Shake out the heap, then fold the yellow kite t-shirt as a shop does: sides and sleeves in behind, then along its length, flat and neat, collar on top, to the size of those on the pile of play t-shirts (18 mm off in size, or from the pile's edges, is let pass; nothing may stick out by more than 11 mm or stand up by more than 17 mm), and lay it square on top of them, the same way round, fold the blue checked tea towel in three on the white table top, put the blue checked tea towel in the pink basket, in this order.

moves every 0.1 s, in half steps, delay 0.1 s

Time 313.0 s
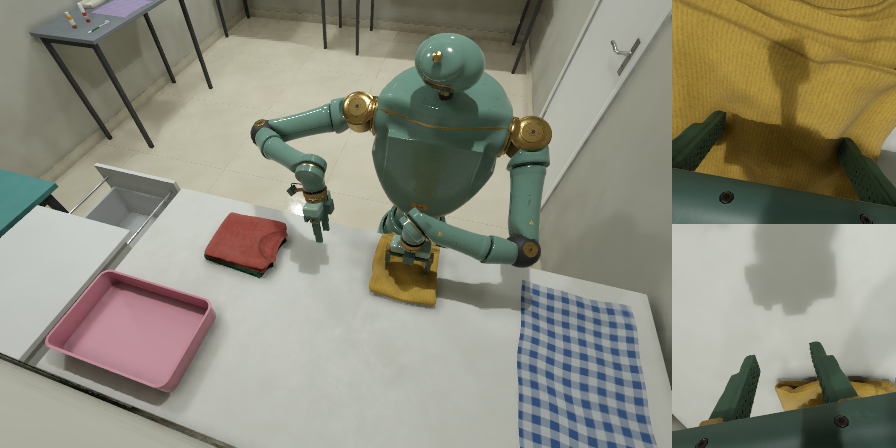C551 R483710407509595470530526592050e438671482 L549737395500600500596500472110e619696381

L505502516500504500500
L505502516
L506502515500504497500
L506502515
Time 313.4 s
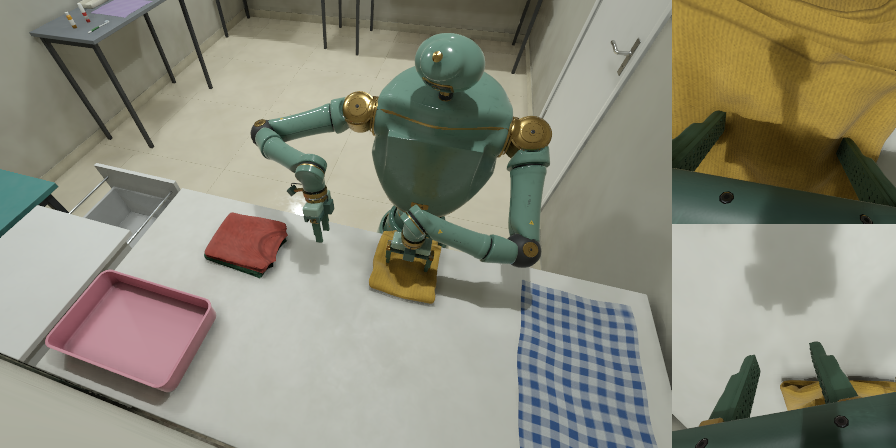C551 R483710407509595470530526592050e438671482 L550737398500600500595500469110e619695381

L504502515500502500500
L505502514500502500500
L504500509
L502498506502502499500
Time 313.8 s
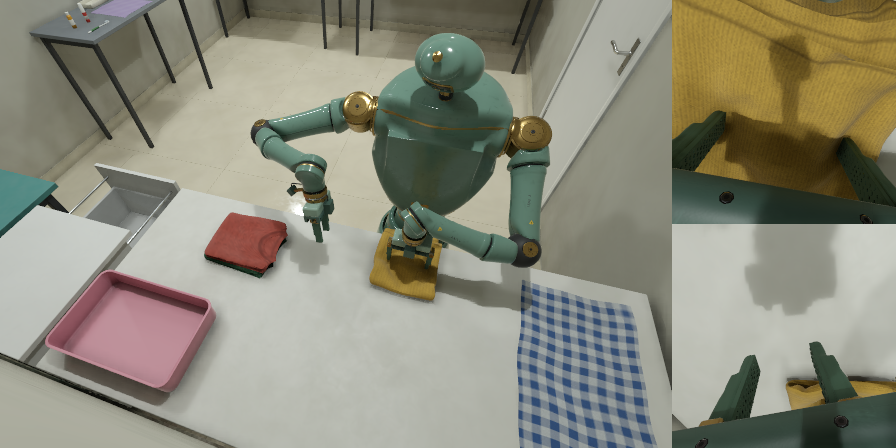C551 R483710407509595470530526592050e438671482 L551737400500600500595500468110e620695381

L501496502
L501494502
L501496504
L502498509500498500500
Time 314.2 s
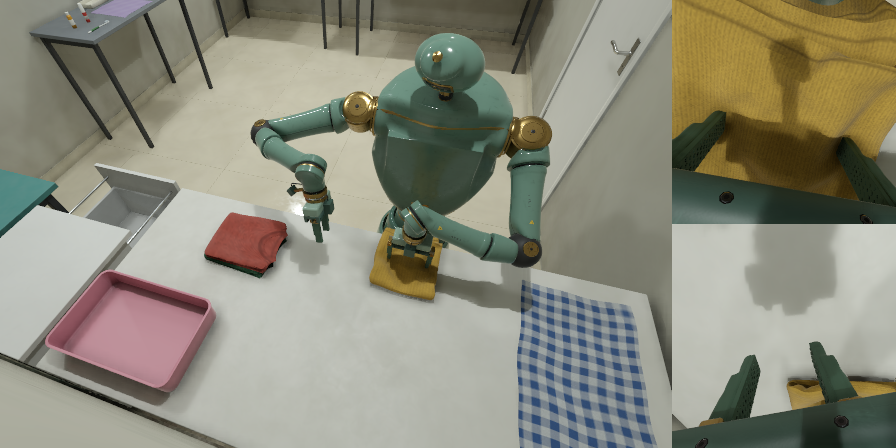C551 R483710407509595470530526592050e438671482 L551736401500600500595500468110e619694380

L501500512
L500500510500498500500
L500500510500498500500
L500498510500498500500
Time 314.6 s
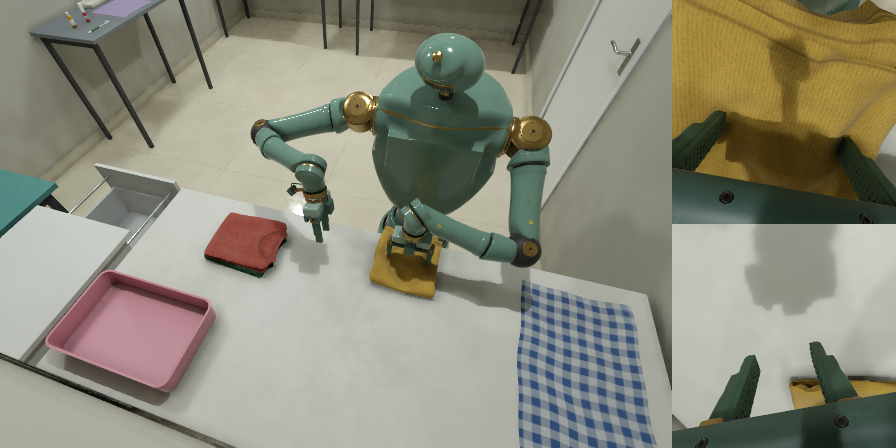C551 R483710407509595470530526592050e438671482 L551736403500600500595500469110e619694380

L500498507500498500500
L502500503
hold
hold
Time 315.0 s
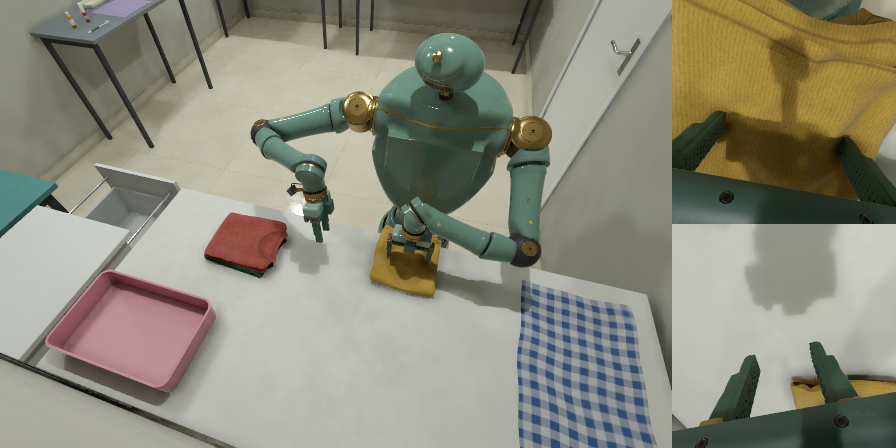C551 R483710407509595470530526592050e438671482 L551736403500600500595500470110e619694380

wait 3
R508498497498500501505 L500490500
R514498492494500502500 L500480500
R518500491492500503500 L501476502
R520500490492500503500 L500476500498498501497
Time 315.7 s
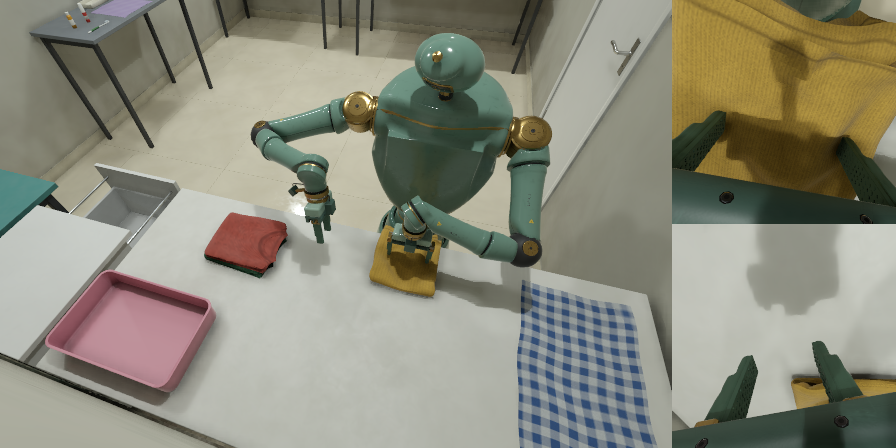C551 R486711405507594467530529591055e439672480 L551733403500600500595500470110e618691379

R523500488494500502500 L497478500498486507500e505492496
R525500487493500500504 L498480497497472512500e514500499
R526500485491500502500 L499482496496466515500
R529500486494500502500 L500480493498466517495
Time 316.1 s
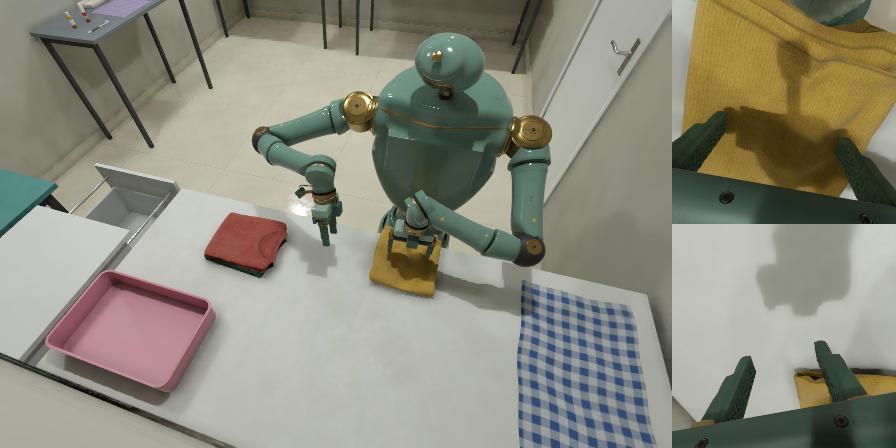C551 R490711403506593463529534589059e440675475 L551729403494600498599506484107e621690378

R529500486494500502500 L500480490498466517500
R531500485492500503504 L502482486496466515497
R532500483492500503500 L504480485495464516500
R532500483494500502503 L505480484496464518497
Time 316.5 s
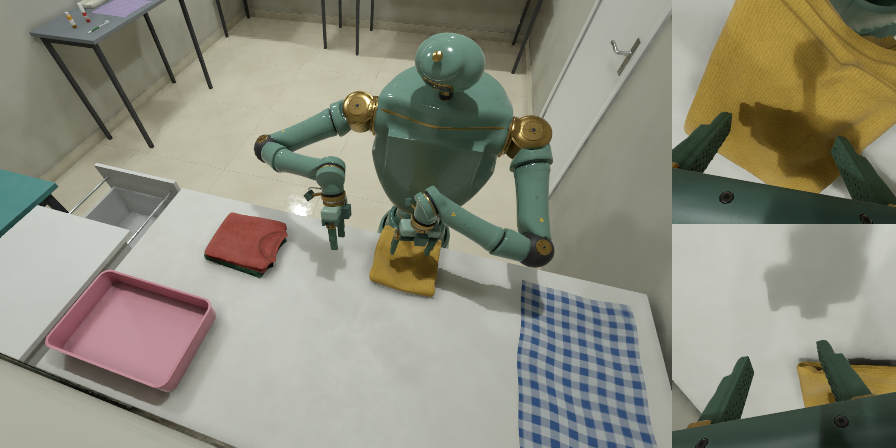C551 R497711399504591458529539588063e442679468 L551725400483598492598518509099e626689377

R532500483493500500500 L506482481498466517500e526504501
R531500485491500502500 L507484480496468515500e524506502
R532500483492500503500 L509482476496466515500
R532500483494500502504 L511482474496466515495
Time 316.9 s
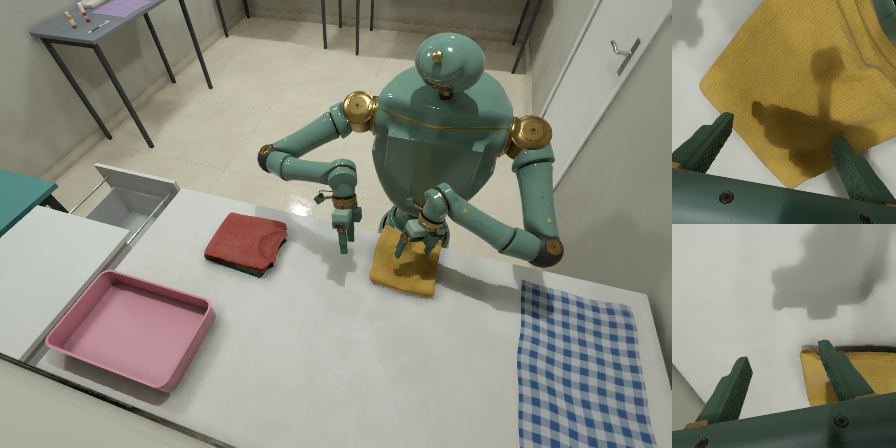C551 R503711395503589454528544585066e446682460 L552721396474595484589530533096e631689377

R532500483494500502500 L511484472495466516500
R531502485494500502503 L510484470495466516497
R529500486492500503500 L513484468498464517500
R528500487492500503500 L515484466496466515500
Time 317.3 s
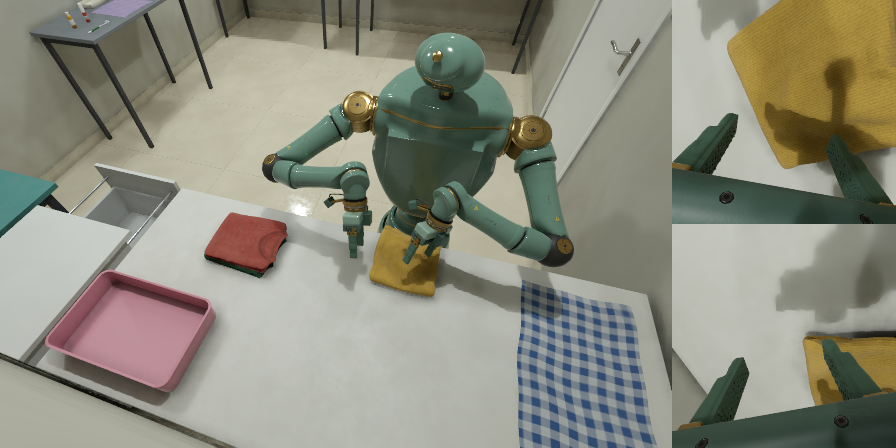C551 R510712392501586450527548583073e450685453 L555718390467591474573542554088e637688377

R528498487491500502500 L517484465495466516500e526504505
R526500488493500500504 L517486462495466516495e525508507
R523500488494500502500 L517488462496466515500e525504507
R520498487494500502503 L517486460496466515497e524500505
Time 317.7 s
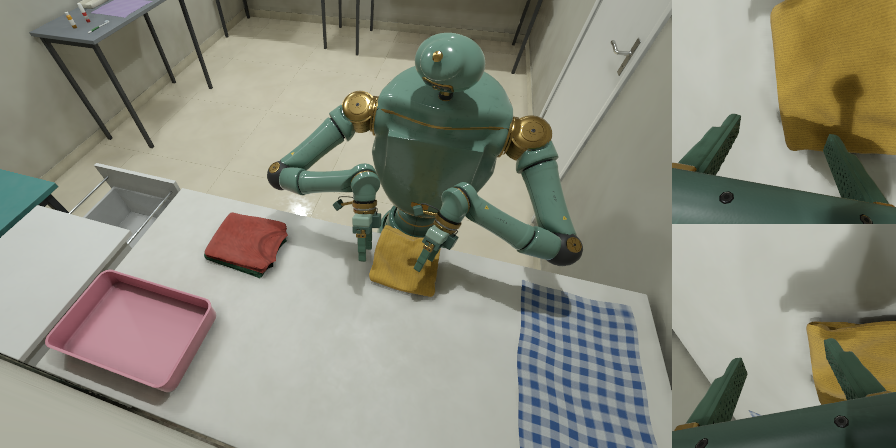C551 R516712389500584445527553581077e454688448 L558715381465586463551551569083e643689378

R520498490492500503500 L521486457496466515500
R517500492494500502500 L520490460496468515500
R509500496496500501500 L514494475497480510500
hold
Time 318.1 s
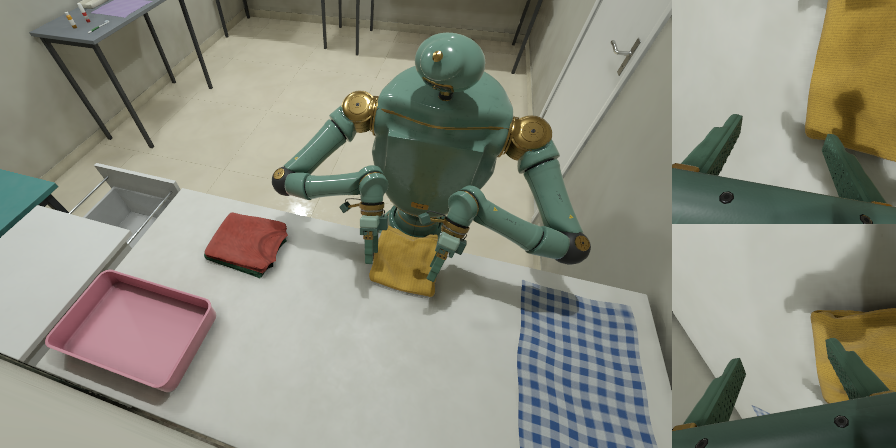C551 R520712386499581441526557578080e457689445 L562712373466581453527557578080e648689379

hold
hold
hold
B493500500
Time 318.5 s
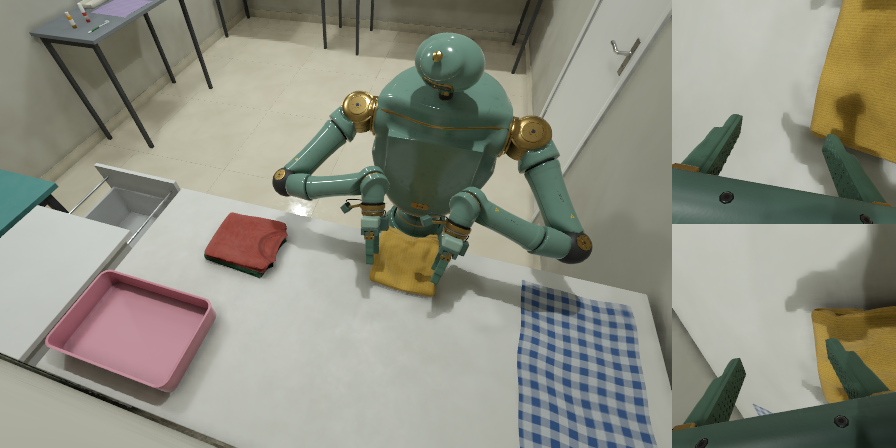C551 R520712386498581441526557578080e457689445 L562712372466581452526557578080e648689379

B481500500
B468499500
R503494508 B458499499
B449499499
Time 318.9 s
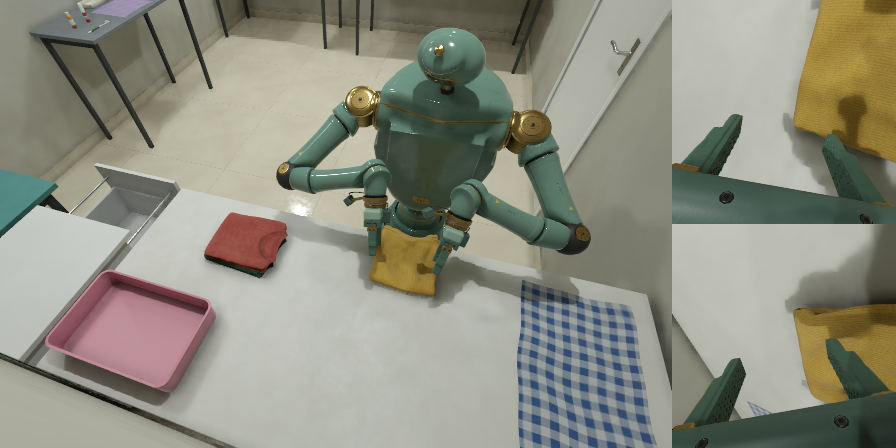C551 R523712398498581441526557578080e461689457 L566712384466581452526557578080e651689391

B441499499
B438499499
L501496504 B439498499
B440498499
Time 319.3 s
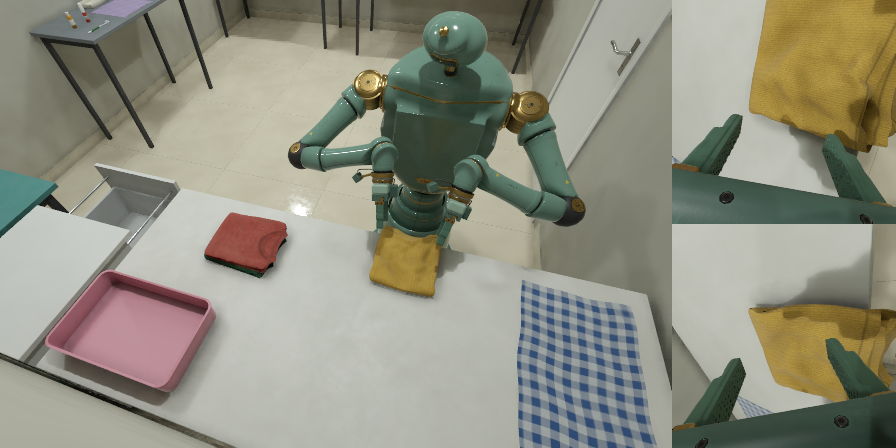C551 R531712423498581441526557578080e468689482 L573712409466581452527557578080e659689416

B447499499
B457499500
B469499500
B481500500
